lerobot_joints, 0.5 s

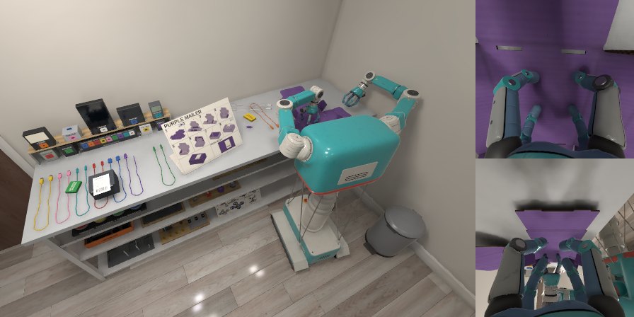R joints 68 81 -59 78 -49 86 50, 490 -381 80, -7 60 -80, -77 47 42, 37, tips 0 -25 123, 18 0 121, 0 25 123, -25 0 123. L joints 97 6 -70 61 -93 91 129, 470 -87 15, 0 -1 -100, 57 82 -1, 70, tips 0 42 123, 40 0 123, 0 -42 123, -41 0 123. Torso joints 301. Base. Camera -615 736 973, 66 -19 -73, -28 -96 0
{"right_j1.pos": 68.5, "right_j2.pos": 80.5, "right_j3.pos": -58.9, "right_j4.pos": 78.2, "right_j5.pos": -49.5, "right_j6.pos": 86.2, "right_j7.pos": 50.3, "right_grip.pos": 29, "right_thumb_x.pos": 0.0, "right_thumb_y.pos": -24.9, "right_thumb_z.pos": 123.2, "right_index_x.pos": 18.2, "right_index_y.pos": 0.0, "right_index_z.pos": 121.3, "right_middle_x.pos": 0.0, "right_middle_y.pos": 25.1, "right_middle_z.pos": 122.9, "right_ring_x.pos": -24.6, "right_ring_y.pos": 0.0, "right_ring_z.pos": 122.9, "left_j1.pos": 96.7, "left_j2.pos": 6.5, "left_j3.pos": -70.5, "left_j4.pos": 61.4, "left_j5.pos": -93.1, "left_j6.pos": 90.8, "left_j7.pos": 128.5, "left_grip.pos": 56, "left_thumb_x.pos": 0.0, "left_thumb_y.pos": 42.0, "left_thumb_z.pos": 122.9, "left_index_x.pos": 39.7, "left_index_y.pos": 0.0, "left_index_z.pos": 123.0, "left_middle_x.pos": 0.0, "left_middle_y.pos": -41.7, "left_middle_z.pos": 123.2, "left_ring_x.pos": -41.2, "left_ring_y.pos": 0.0, "left_ring_z.pos": 123.0, "t1.pos": 301.0, "forward.pos": 0.0, "left.pos": 0.0, "turn_left.pos": 0.0}

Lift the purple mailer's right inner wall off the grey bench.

{"right_j1.pos": 64.5, "right_j2.pos": 78.5, "right_j3.pos": -60.1, "right_j4.pos": 73.3, "right_j5.pos": -51.6, "right_j6.pos": 85.0, "right_j7.pos": 43.9, "right_grip.pos": 29, "right_thumb_x.pos": 0.0, "right_thumb_y.pos": -24.7, "right_thumb_z.pos": 123.3, "right_index_x.pos": 24.2, "right_index_y.pos": 0.0, "right_index_z.pos": 122.7, "right_middle_x.pos": 0.0, "right_middle_y.pos": 25.4, "right_middle_z.pos": 123.0, "right_ring_x.pos": -24.7, "right_ring_y.pos": 0.0, "right_ring_z.pos": 122.8, "left_j1.pos": 95.8, "left_j2.pos": 6.1, "left_j3.pos": -71.2, "left_j4.pos": 61.2, "left_j5.pos": -93.5, "left_j6.pos": 90.1, "left_j7.pos": 128.5, "left_grip.pos": 56, "left_thumb_x.pos": 0.0, "left_thumb_y.pos": 42.1, "left_thumb_z.pos": 123.0, "left_index_x.pos": 40.3, "left_index_y.pos": 0.0, "left_index_z.pos": 123.9, "left_middle_x.pos": 0.0, "left_middle_y.pos": -41.8, "left_middle_z.pos": 123.7, "left_ring_x.pos": -35.6, "left_ring_y.pos": 0.0, "left_ring_z.pos": 123.4, "t1.pos": 300.4, "forward.pos": 0.0, "left.pos": 0.0, "turn_left.pos": 0.0}
